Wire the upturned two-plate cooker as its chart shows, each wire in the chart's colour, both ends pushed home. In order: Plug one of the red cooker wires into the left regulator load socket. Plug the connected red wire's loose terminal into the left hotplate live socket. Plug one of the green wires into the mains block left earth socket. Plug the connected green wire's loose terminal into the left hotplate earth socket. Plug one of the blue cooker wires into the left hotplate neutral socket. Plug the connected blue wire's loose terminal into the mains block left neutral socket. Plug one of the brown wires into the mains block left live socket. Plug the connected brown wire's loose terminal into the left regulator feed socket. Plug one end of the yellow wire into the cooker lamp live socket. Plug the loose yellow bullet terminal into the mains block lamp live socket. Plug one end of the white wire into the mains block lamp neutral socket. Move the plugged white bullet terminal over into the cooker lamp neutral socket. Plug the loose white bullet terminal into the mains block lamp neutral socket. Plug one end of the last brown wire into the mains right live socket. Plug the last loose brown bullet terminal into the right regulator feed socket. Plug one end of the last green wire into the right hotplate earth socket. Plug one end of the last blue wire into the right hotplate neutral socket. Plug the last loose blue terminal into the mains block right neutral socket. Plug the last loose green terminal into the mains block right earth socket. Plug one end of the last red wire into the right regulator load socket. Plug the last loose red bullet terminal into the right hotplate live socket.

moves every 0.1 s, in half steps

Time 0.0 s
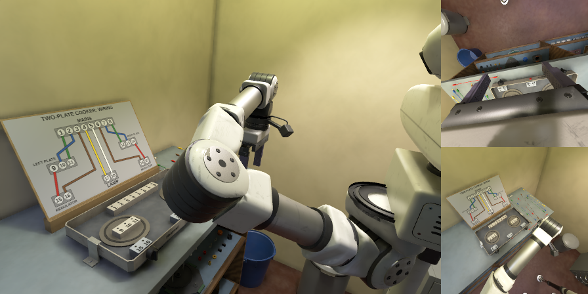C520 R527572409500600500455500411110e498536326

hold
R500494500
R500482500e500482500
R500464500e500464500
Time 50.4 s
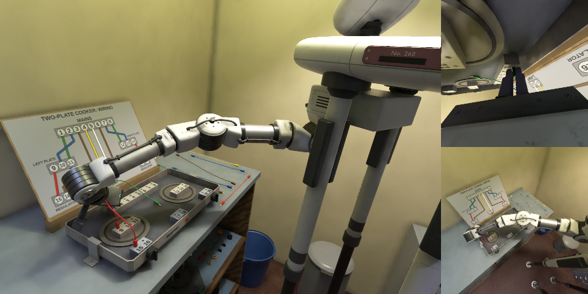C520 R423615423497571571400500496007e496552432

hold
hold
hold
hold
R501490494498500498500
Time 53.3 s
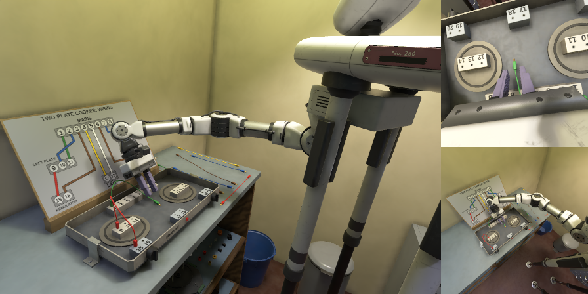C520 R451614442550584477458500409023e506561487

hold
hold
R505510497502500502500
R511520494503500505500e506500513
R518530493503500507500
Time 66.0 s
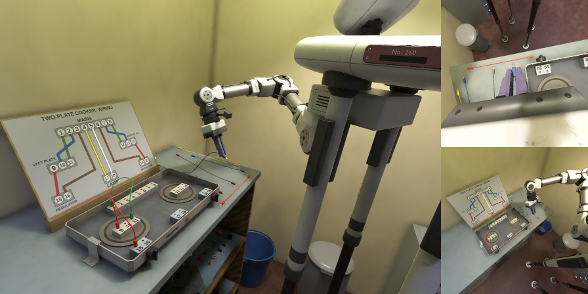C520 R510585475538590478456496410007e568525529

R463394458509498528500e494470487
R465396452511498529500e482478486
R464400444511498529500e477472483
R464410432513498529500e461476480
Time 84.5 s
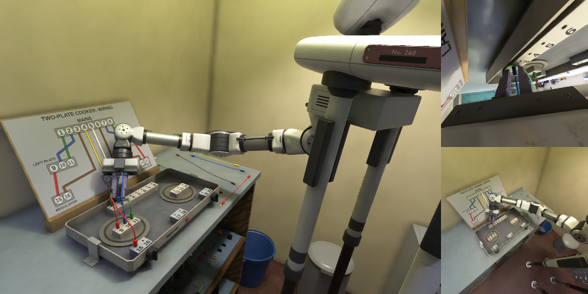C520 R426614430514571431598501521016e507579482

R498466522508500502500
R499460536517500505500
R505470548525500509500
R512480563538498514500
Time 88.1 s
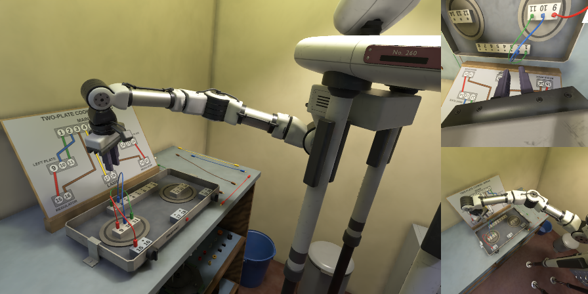C520 R426584425501597525474524407019e498538462

R494528476520568520500e490510449
R494530478520568524500
R495534483519566526500
R497536483521564529500
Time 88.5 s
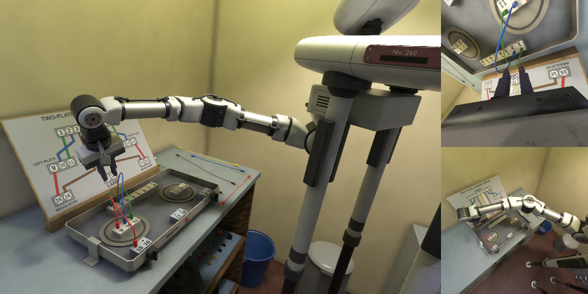C520 R424589421500593538431528433019e496541453

R497538483521564529500
R495536483521564531500
R495534485518558532500e497522451
R497530485518552532500e501514453
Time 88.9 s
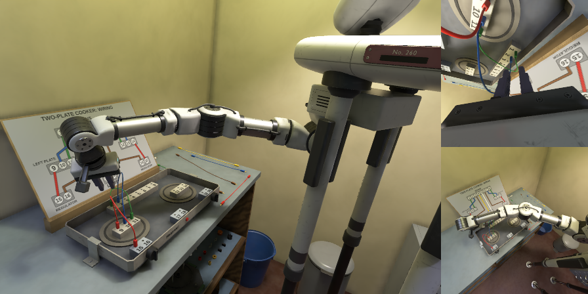C520 R423597418501586551404515477019e496546442

R498532491515542527500
R499536494512534523500
R500540502507522516500
R499542506504512509500
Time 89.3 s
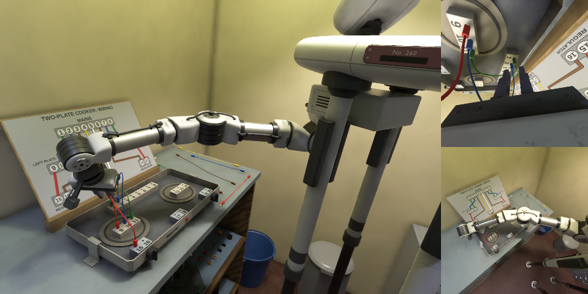C520 R423605417500582558400502498019e496550436

R500534508
R499518504
hold
hold
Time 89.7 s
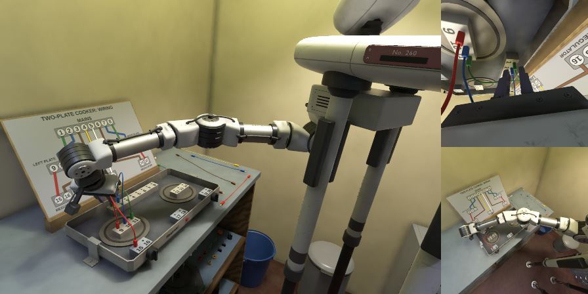C520 R423608418500582558400501499019e496553437

R501508506
R500518512
R500528520
R500530520
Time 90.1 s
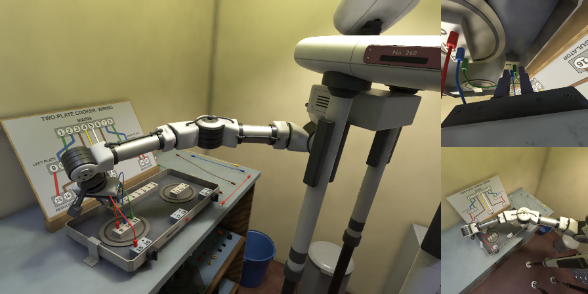C520 R423612420500582558400501499019e495554439

R500524518
R500516510
R501508506
hold
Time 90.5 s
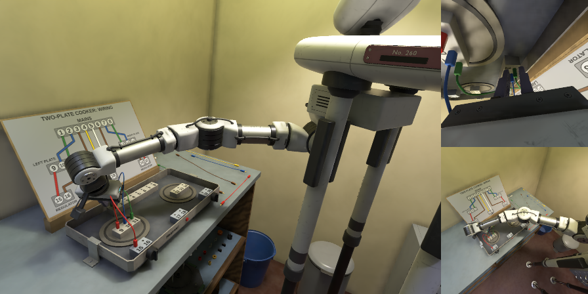C520 R423615422500582558400501499019e495556441

hold
R500500500500500500481
hold
hold
hold
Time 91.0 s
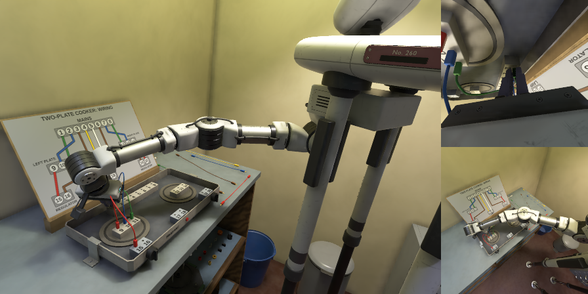C520 R423615422500582558400501499008e495556441

hold
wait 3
R500504500
R500508500
R500512500
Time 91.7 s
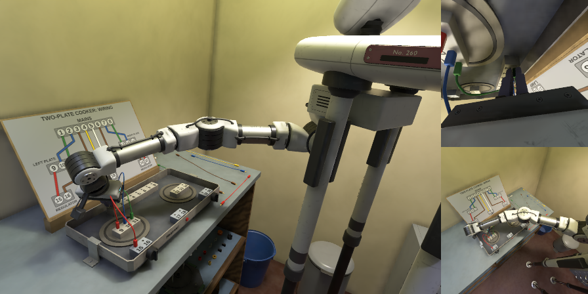C520 R423615422500581558400501499007e495556441

R500518500
R500522500498500500500
R500528500
R500532500
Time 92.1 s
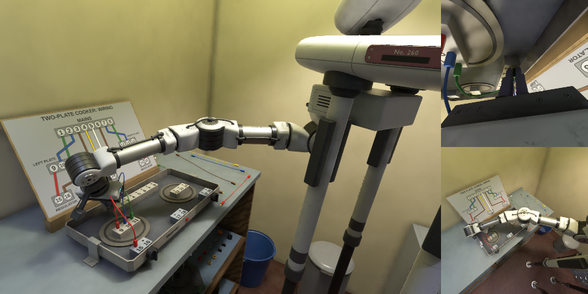C520 R423615422499581559400500499007e495556441

R500536500
R498504500498500500500
hold
hold
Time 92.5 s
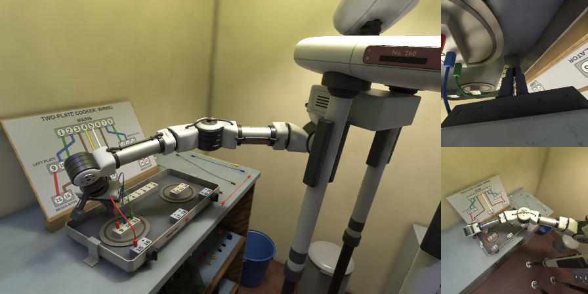C520 R423615422500581559400501500007e495557441

hold
hold
hold
R500502500496500499500
R500500500
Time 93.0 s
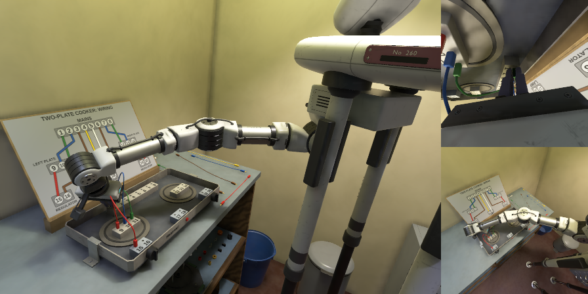C520 R423615422500581559400500500007e495557441

hold
R500500498
hold
hold
hold
R500500498500500500510
R500500498500500500509
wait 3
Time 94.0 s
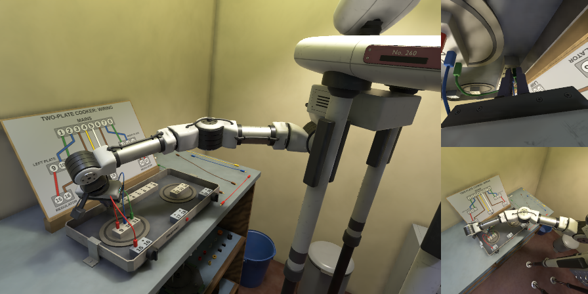C520 R423615422500582558400500499010e495556442

hold
R500496500
R500482490
R501464476500498498500
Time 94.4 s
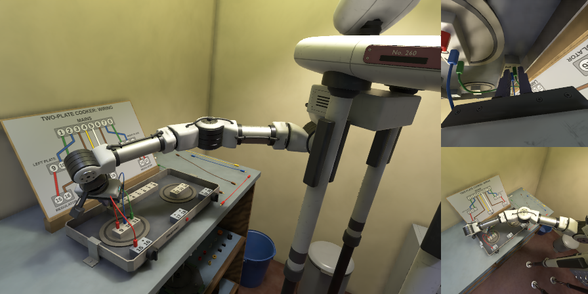C520 R423613421500582557400500499016e495556441

R501448465
R500438467500496498500
R502420480501490496500
R505408497500478490500e502442513
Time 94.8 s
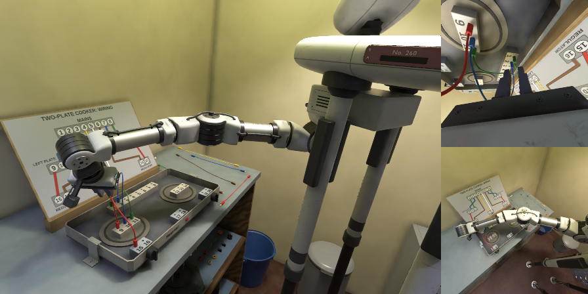C520 R424599416499582558400503494016e496551436

R506402520499466484500e504428542
R511406537500456478503e509416559
R514416554501450474500e512424574
R516426562503446472500e517434581
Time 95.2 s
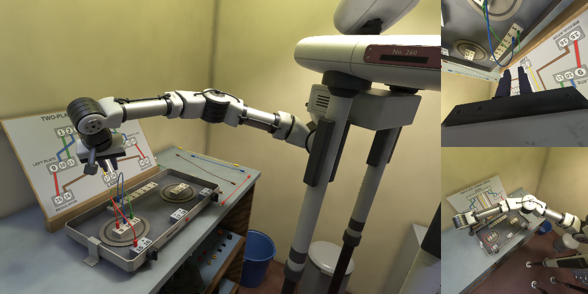C520 R426583422495582557406516468016e497535447

R518442573503446472500e521448590
R519454579503446472500e527456593
R522468588505446473500e532464598
R523478592505446473500e538468599
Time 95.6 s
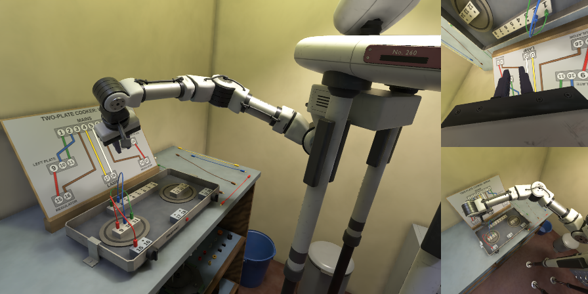C520 R430573440488582556433535434019e502526465

R526490597507448475500e542472598
R525494599507448475500e547474593
R525498599509448475500
R525500599509450475500
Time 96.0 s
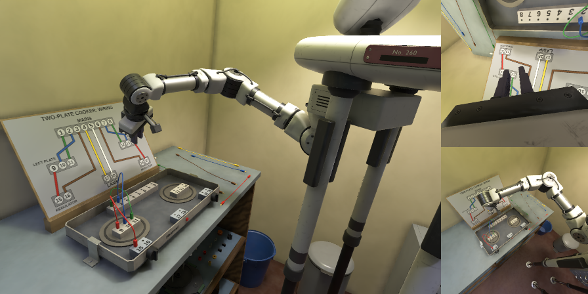C520 R435572459482581555468548418019e511521485

R525500599511450476500
R525500599511450476503e561484573
R525500599511448474500e561498573
R525500599513450474500e563512575
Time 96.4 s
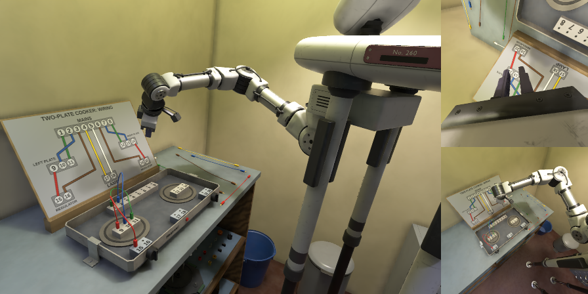C520 R440572479477581554506556418019e523518500

R525500601515450476500e563518572
R525500601515450476500e566526570
R527500599515450476500e571522565
R527500599515450476500e573510555
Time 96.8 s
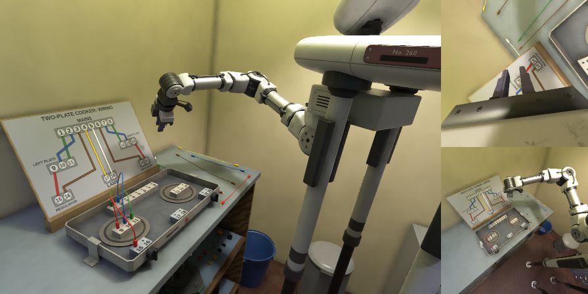C520 R445572499471580553542560432022e536523515

R525500599517450477500e572516551
R525498599519450477500e570526548
R525502599519450477500
R525502599521450478500
